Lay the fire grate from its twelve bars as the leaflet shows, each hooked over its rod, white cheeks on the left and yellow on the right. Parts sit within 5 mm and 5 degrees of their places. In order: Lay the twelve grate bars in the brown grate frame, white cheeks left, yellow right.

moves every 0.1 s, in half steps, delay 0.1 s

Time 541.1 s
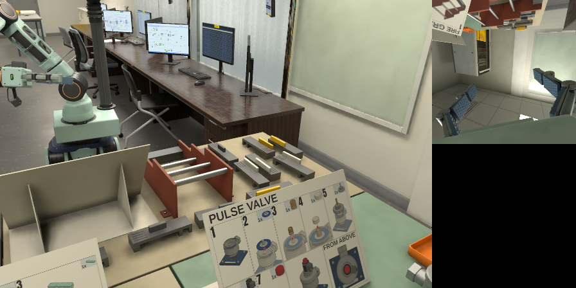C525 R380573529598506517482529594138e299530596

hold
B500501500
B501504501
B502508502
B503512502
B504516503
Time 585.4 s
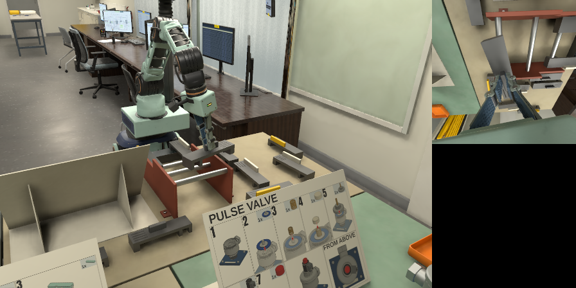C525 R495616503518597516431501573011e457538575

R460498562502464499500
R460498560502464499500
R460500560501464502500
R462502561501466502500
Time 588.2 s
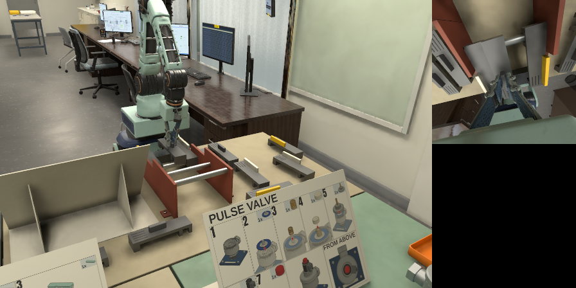C525 R459645566487597523412500452011e441515609

R503520501
hold
hold
R500492500
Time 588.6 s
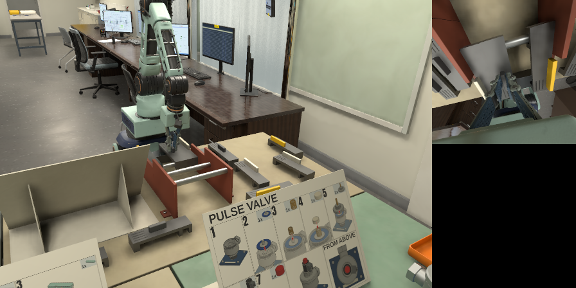C525 R459649567487597523412500452011e443517605

hold
R501500502500502500522
hold
hold
hold
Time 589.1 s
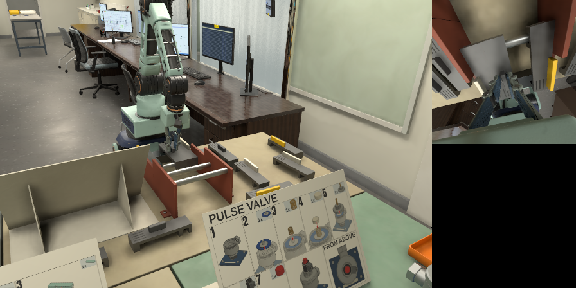C525 R459649567487597522412500453024e443517605

hold
hold
R500498500
R500480500502496499500
R503462501501490497500
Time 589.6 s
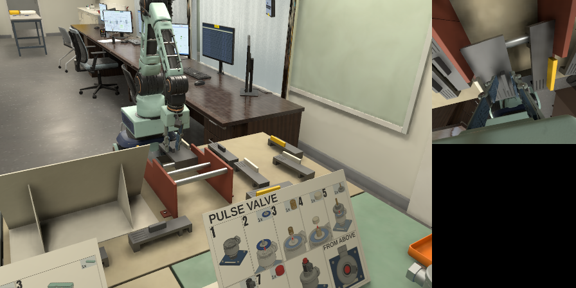C525 R459649567487597523412500452034e443517605

R508458503500480494500
R511464506499472492500
R513474505501468491500
R514482507501464491500
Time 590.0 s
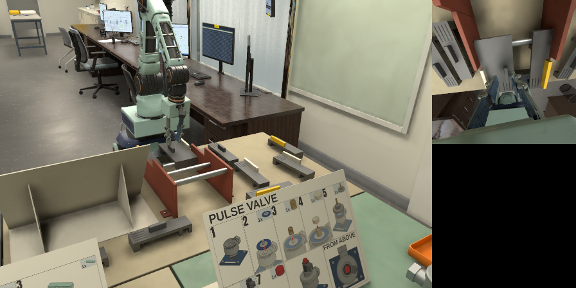C525 R461640568489597520421504438034e439514612

R513488505499464492500
R514492507499464492500
R516494507499464492500
R516494507499466492500
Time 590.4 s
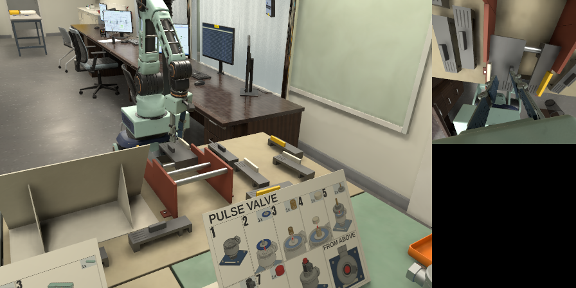C525 R464638569490598517442508419034e437513616

R516494507499464492500
R514496507499464492500
R514498507499464492500
R516498507497464493500
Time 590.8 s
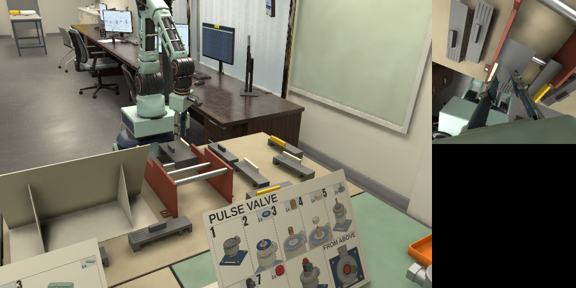C525 R467637570492599514467510406034e436513619

R516498507497464493500
R516498507498464494500
R516498507498464494500
R516498507498464494500
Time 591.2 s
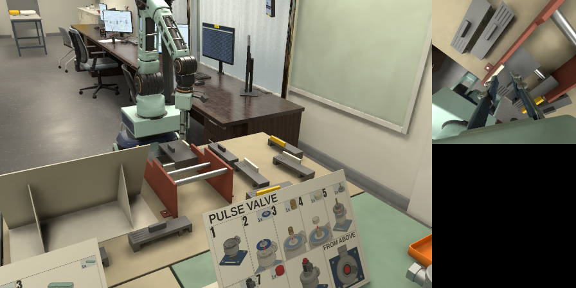C525 R471637572494599510495509401034e436512622

R514500507498464494500
R516500507496464495500
R518500506496464495500
R518502506496464495500
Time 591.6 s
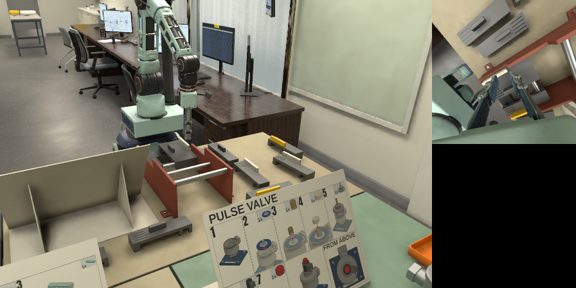C525 R475637573496600506522507403034e435512624

R517504504496464495500
R519502503496464495500
R519502503497462497500
R517504504497464497500
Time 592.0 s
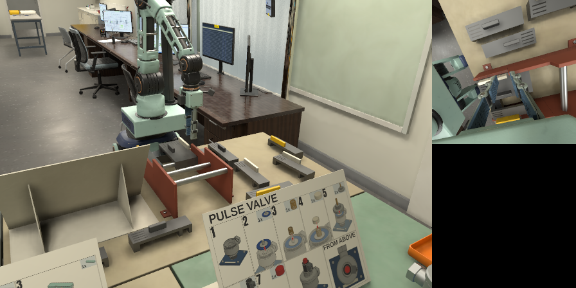C525 R479637574498600502549503413034e435512625

R519506503497464497500
R519504503495464498500
R519504503495464498500
R517506504495464498500
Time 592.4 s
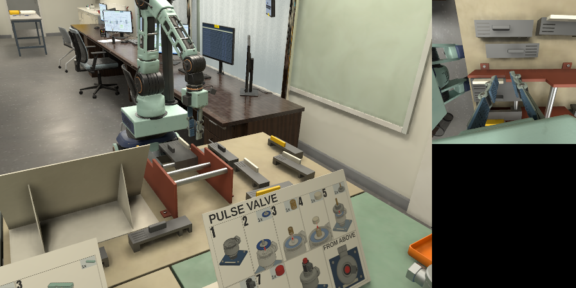C525 R483638575500600499572499430034e435512625

R517506504495464498500
R515506505493462499500
R515506505493464499500
R516506507494464500500
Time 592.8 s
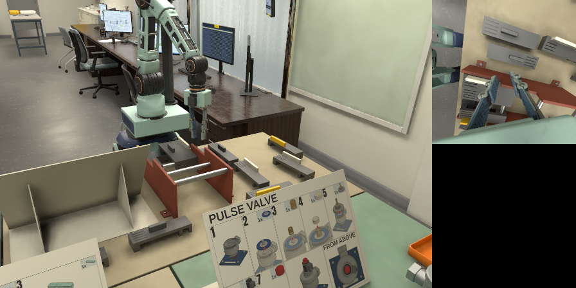C525 R486640576502600494588496453034e436512625

R515506505494464500500
R515506505496464500500
R515506505494464500500
R516508502494464500500
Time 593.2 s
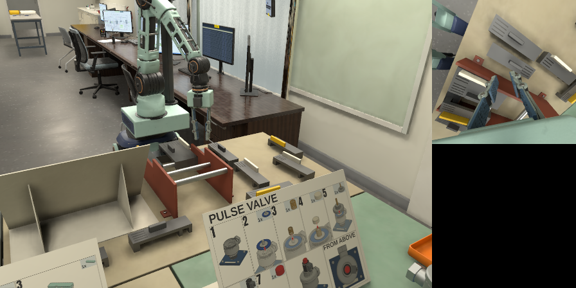C525 R489641577504600491598495479034e436512625

R516508502494464500500
R514508503494464500500
R515508505492464501500
R515508505493464503500
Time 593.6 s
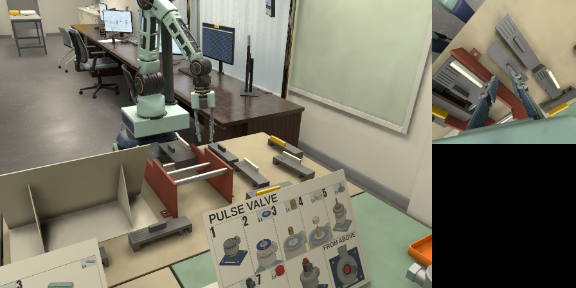C525 R493643577506599487600495508034e438512624

R514508503493464503500
R513508501493466503500
R514512503492466501500
R514516503493468503500
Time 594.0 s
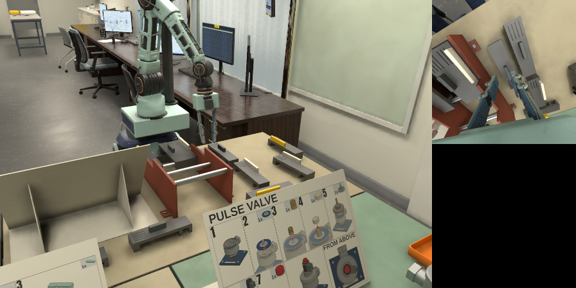C525 R496645578507598483594499535034e439513623

R511522500494478502500
R507524497498488501500
R503516497500494500500
hold
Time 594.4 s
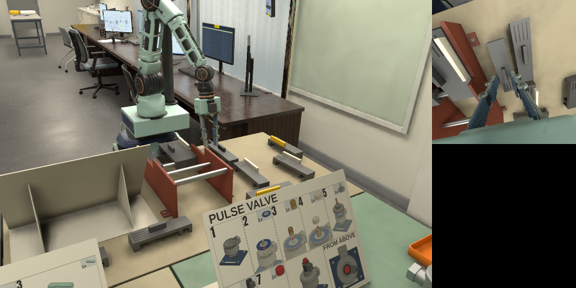C525 R498650578509598482587501549034e443513620

hold
hold
R501516497
R504532494
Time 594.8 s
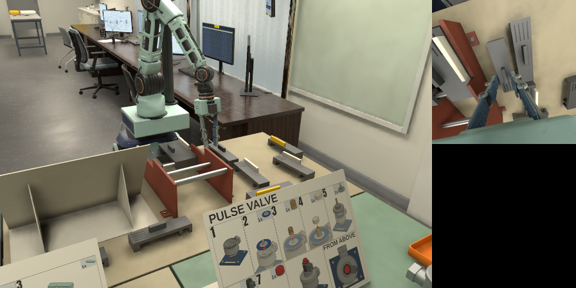C525 R498650577509598482587501549034e443514619

R508542493
R506540493
R503530497
R501516497
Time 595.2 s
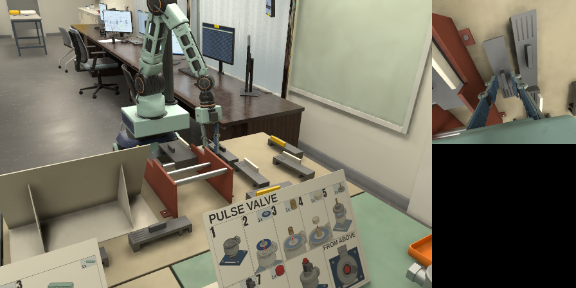C525 R499659576509598482587501549034e450516613

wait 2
R500500500
hold
R500500500500500500466
hold
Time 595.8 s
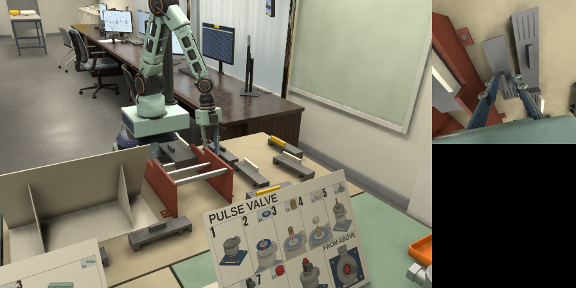C525 R499660576509598482587501549034e452517611

hold
hold
hold
hold
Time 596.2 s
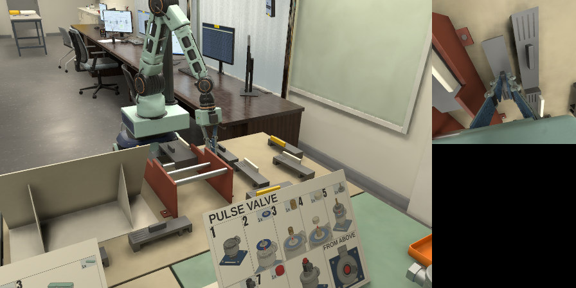C525 R499660576509598482587501549012e452517611

R502498499
R503480501500502500500
R503458501500506500500
R505428502499518498500
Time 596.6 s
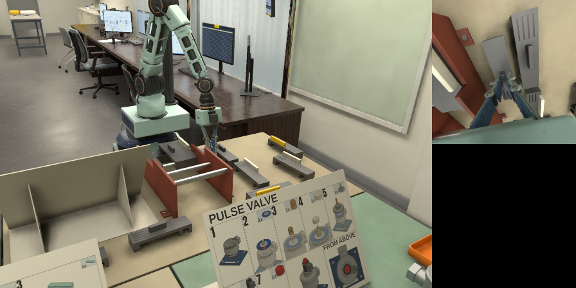C525 R499659576508598482588502548011e451517612

R506406504498528496500
R510408504497534497500
R509424505497536499500
R508442503499536498500
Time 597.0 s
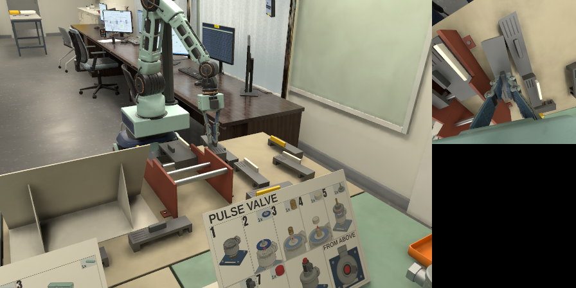C525 R501643577505598481595501530011e442513622

R505446502499536498500
R501452502499536498500
R500458500499536498500
R495464498499536498500
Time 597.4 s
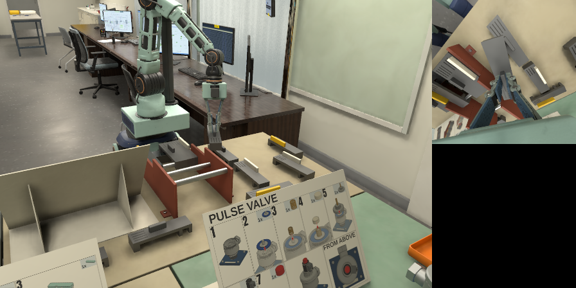C525 R501632577499598480600501503011e439512626

R492470497500536500500
R486476497500536500500
R482482494500534500500
R478486494497534499500
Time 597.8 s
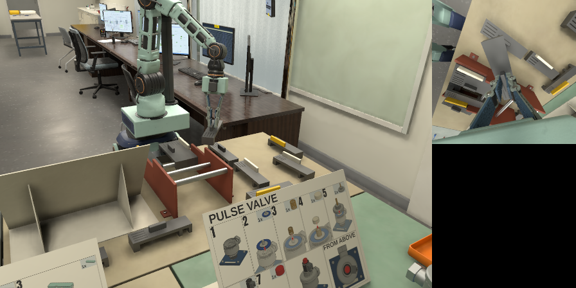C525 R500627577494598481597501474011e438512626

R475488493498536501500
R471490492500536500500
R470492491500536500500
R468494491500536500500
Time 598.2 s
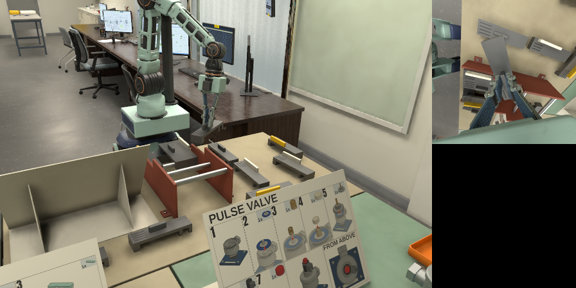C525 R494626575489598483586501449011e437512626

R468496491500534500500
R467496492500536500500
R468494491498536501500
R468492491498534501500
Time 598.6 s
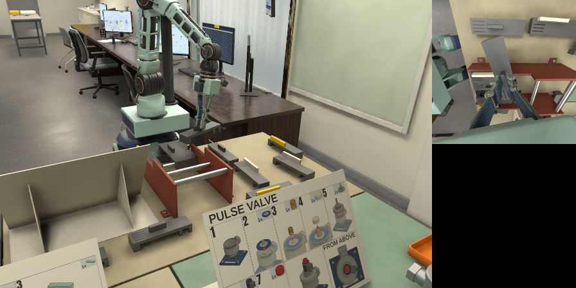C525 R487627573485598487568501427011e437512626

R468492491501534502500
R467492492501536502500
R468494491500536500500
R469494493500534500500
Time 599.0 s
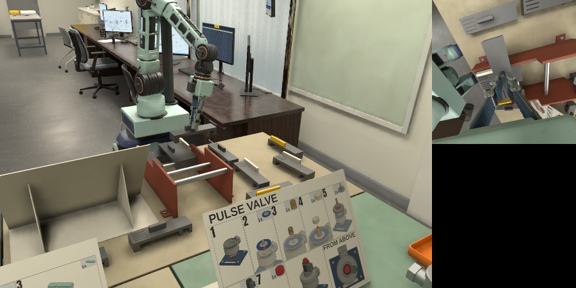C525 R480626571481598492545501411011e436512626

R468492491498536501500
R470492491498536501500
R470494491501536502500
R470496491501536502500
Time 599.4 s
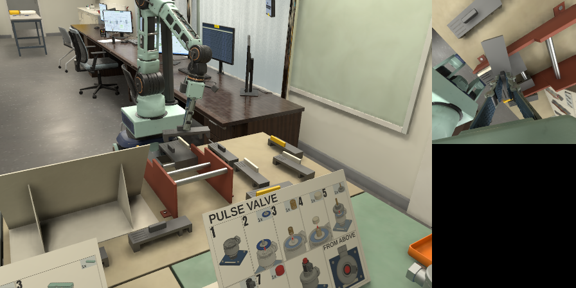C525 R473627569479598497518501402011e435512625

R470496491500536500500
R470494491500534500500
R468492490499534503500
R469494489499536503500
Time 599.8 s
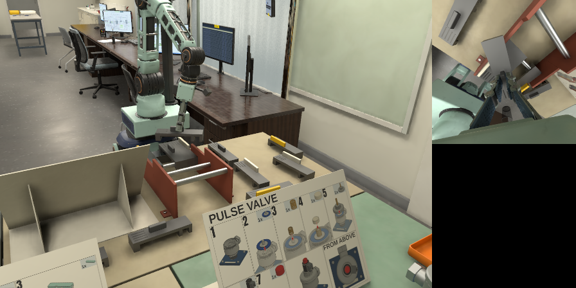C525 R466627567479598503490501400011e435512624

R469494489500536500500
R469494489500536500500
R467494488498536501500
R469496489499536503500
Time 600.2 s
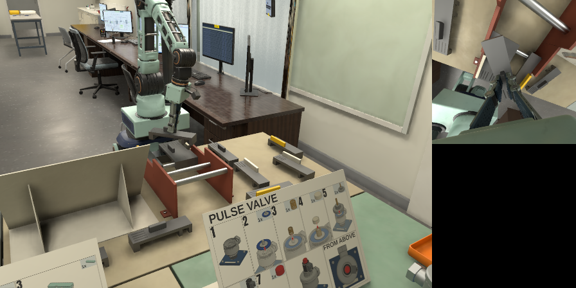C525 R459628564480598509463501407011e435512622

R470496491501536502500
R475498491500534500500
R475500493500534500500
R479504496501536502500
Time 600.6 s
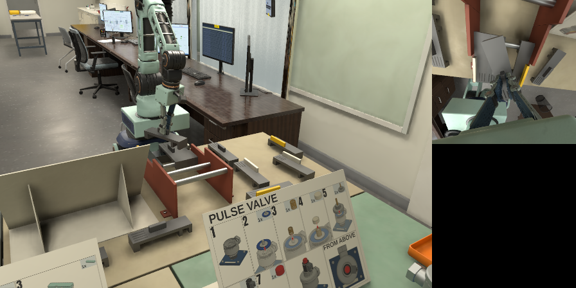C525 R453628562483598514439501421011e434512620

R483508496501536502500
R486512497500534500500
R487518499500532500500
R491522499500522500500
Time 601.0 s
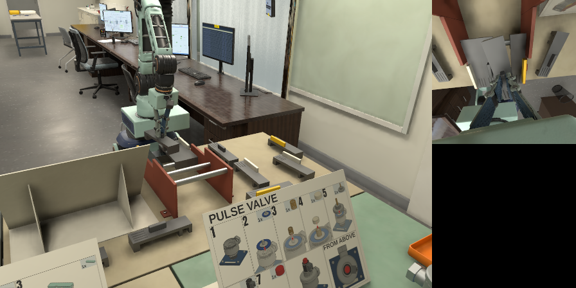C525 R449632561487597518419501441011e435513617

R498522501501512502500
R501514502501506502500
R500504500
hold
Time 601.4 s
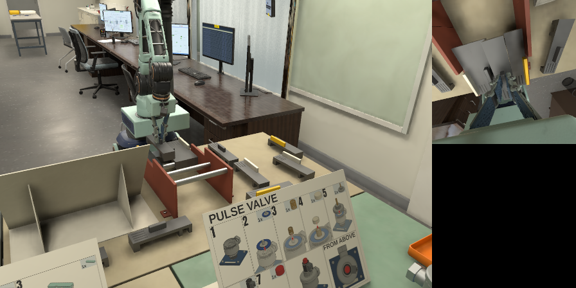C525 R448638561489597520413500451011e436514613

R500494500
hold
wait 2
R501498502499502498500
R501506502499504498500
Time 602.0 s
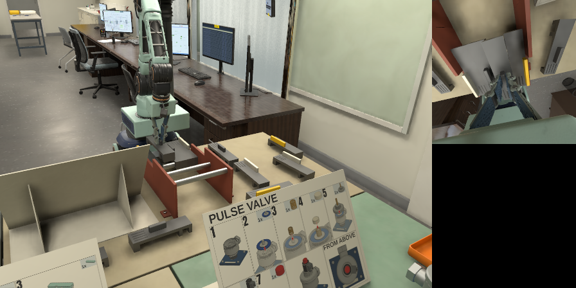C525 R448639561489597520413500451011e436514613

R500516500
R500524500
R500526500
R500526500
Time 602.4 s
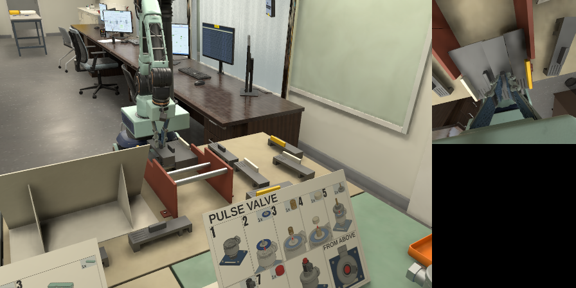C525 R448644561490598519412501453011e437515610

R500520500
R500512500
R500502500
hold
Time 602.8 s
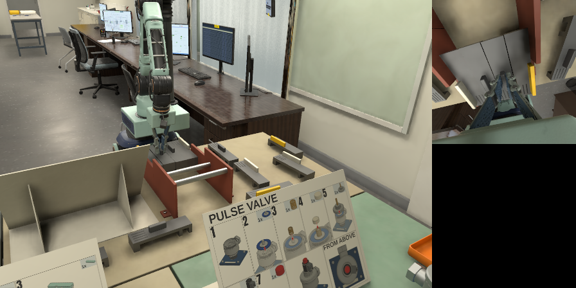C525 R448650561490598520412501452011e439516605

hold
R501502502500500500522
hold
hold
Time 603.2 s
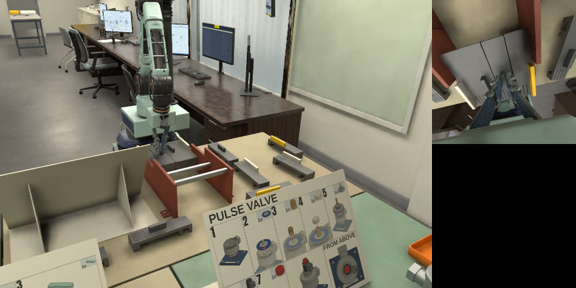C525 R448650561490598520412501452014e439516605

hold
hold
hold
R500492500
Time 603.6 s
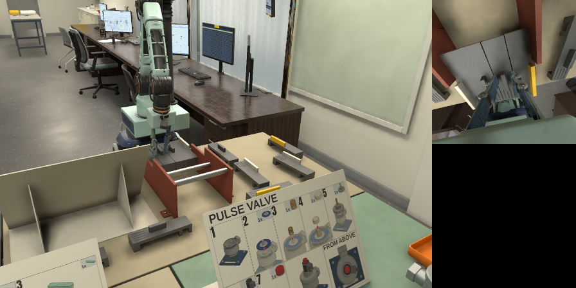C525 R448650561490598519412501452034e439516605

R502474499
R514456498497500499500
R534444499495500498500
R557448496492500497500
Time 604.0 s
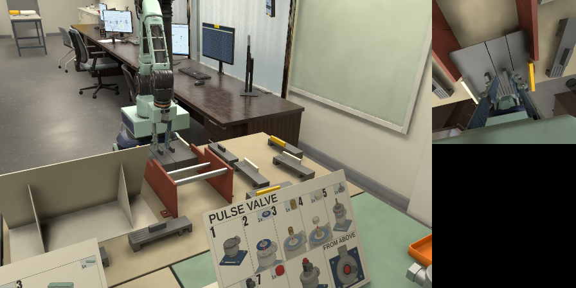C525 R450643561491598518412500453034e438515609

R578462494491500495500
R593476494491500493500
R599486494489500494500
R601494493488502492500
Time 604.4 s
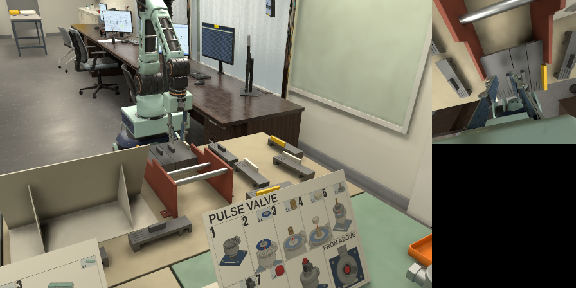C525 R468635560494599511412500452034e438514615

R603500492488502492500
R601504493488500492500
R601506493486500493500
R598506492485500491500
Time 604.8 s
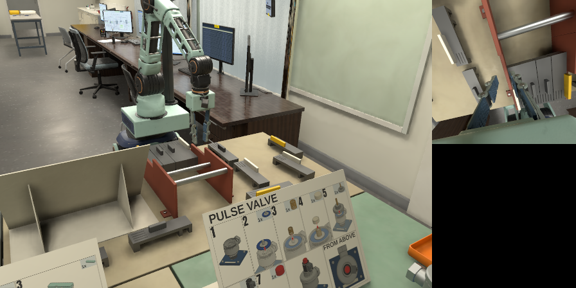C525 R490636558498600501412499453034e443515613

R598508492487500490500
R600510491488502492500
R598512492488502492500
R600516491487500490500
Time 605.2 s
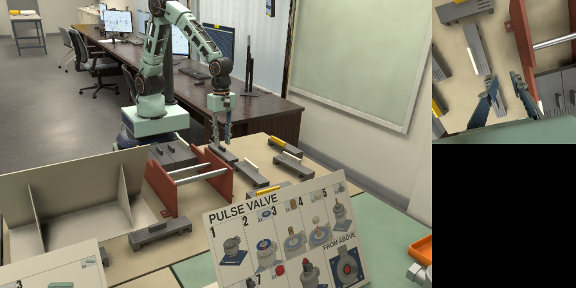C525 R509637556503600493411499454034e452518609

R597520488485500491500
R590526487488500492500
R582534488491500493500
R561538486491500495500
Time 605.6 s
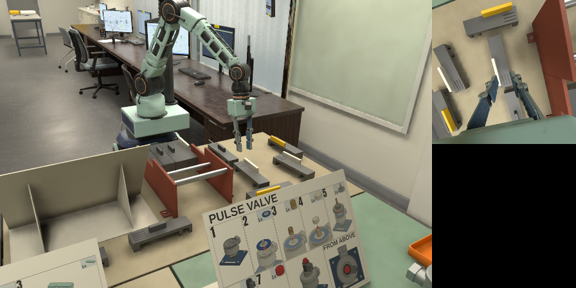C525 R531642553508598483411499454034e464523605

R534536488
R512524493
R502510495
hold
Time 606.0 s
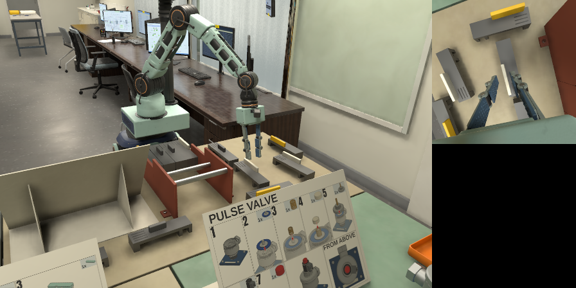C525 R540650551510597479411499454034e472528602

hold
hold
R500516494499500498500
R501532487
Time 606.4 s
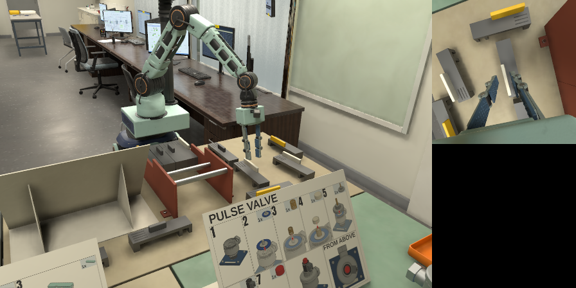C525 R540650551510597479411499454034e472528602

R501542487
R504542488
R503530492
R503516497
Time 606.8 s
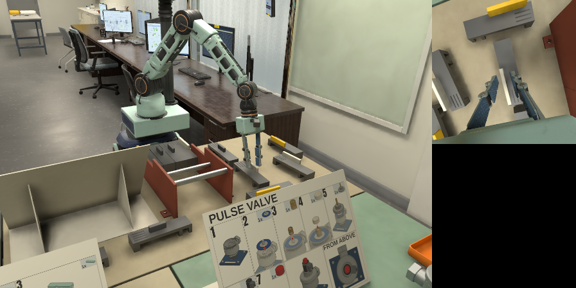C525 R540658548510597479411500454034e476532599

hold
hold
hold
R500500500500500500466
hold
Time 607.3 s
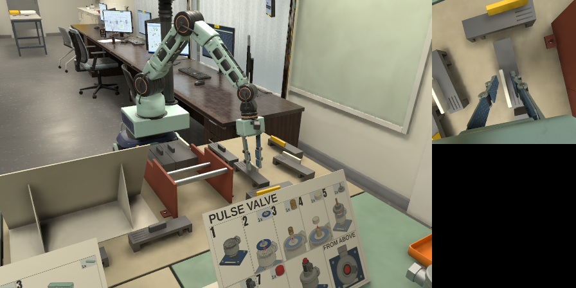C525 R540660548511597479411500454034e477533598

hold
hold
hold
hold
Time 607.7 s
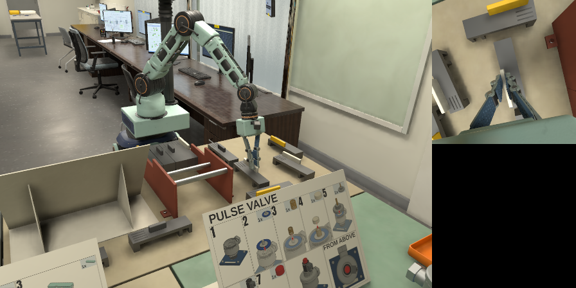C525 R541660548511597479411500454010e477533598

R497490499
R495472498
R490444497
R483410496
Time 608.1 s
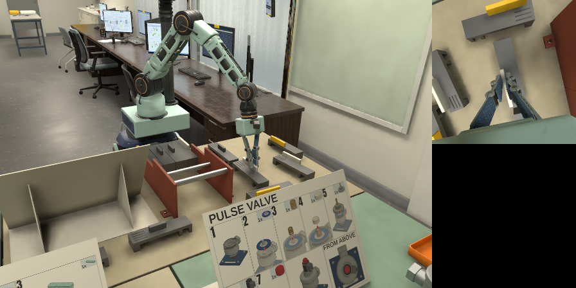C525 R540658548510597480411500454010e476533599

R469390498496500500500
R455394497496498502500
R444404495
R434414492497498503500
